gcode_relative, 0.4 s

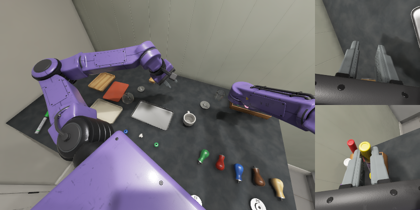R 668 -158 980, 60 -70 -39, -77 -39 -50, 16. L 474 266 995, 50 -23 -84, -79 27 -55, 30. Base. Head 40 55. Camera 105 47 1406, 44 37 -82, 64 -77 0

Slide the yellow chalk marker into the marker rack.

T1 G91 G1 X4.0 Y2.0 Z-7.4 A-0.3 B0.4 C-0.5 S0.0
